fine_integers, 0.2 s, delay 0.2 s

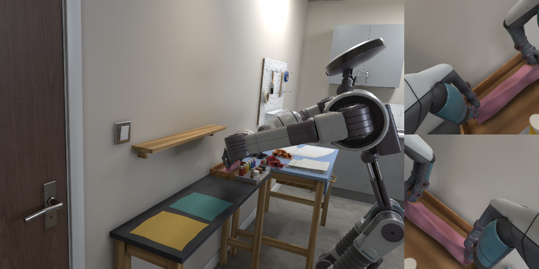R 739 -451 882, 22 4 -97, 96 16 22, 0, tips 21 38 152, 30 56 153, 7 54 151. L 735 -260 881, 22 -4 -97, -96 18 -23, 0, tips 23 -51 154, 34 -66 155, 5 -59 154. Base. Camera 51 1520 1437, 44 -88 -19, -89 -46 6
73914,-45139,88245,19341,22804,2640,0,2098,3847,15205,2959,5593,15254,703,5447,15134,73502,-25976,88139,-19079,22968,-2658,0,2281,-5076,15364,3436,-6589,15492,519,-5860,15372,0,0,0

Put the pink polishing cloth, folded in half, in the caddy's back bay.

71674,-45128,86549,19869,23423,1345,0,2416,6222,14330,2877,4223,14595,683,5170,14983,71286,-25926,86473,-19578,23554,-1350,0,2465,-8098,14025,2908,-4658,14621,652,-5110,14947,-13,-18,2
